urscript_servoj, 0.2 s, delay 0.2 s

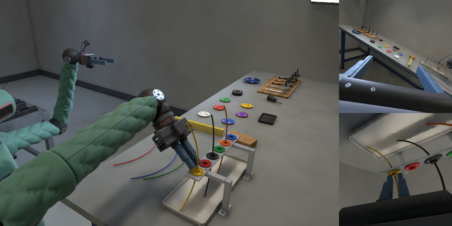R joints 41 136 -20 122 -97 103 -81, 334 -733 982, -4 -78 -63, 99 -10 7, 13. L joints 73 22 -17 113 -105 74 20, 706 59 1066, 47 -88 -7, -87 -48 15, 110. Torso joints 185. Camera -203 -1061 1408, 72 56 -41, 62 -78 2
servoj([0.7201, 2.3806, -0.3405, 2.1362, -1.6884, 1.7913, -1.4128]) # right
rq_move(224) # right
servoj([1.2749, 0.3777, -0.2945, 1.9739, -1.8279, 1.2830, 0.3435]) # left
rq_move(0) # left
set_torso([0.185])

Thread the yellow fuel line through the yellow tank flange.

servoj([0.7148, 2.3846, -0.3241, 2.1353, -1.6740, 1.7991, -1.4114]) # right
rq_move(195) # right
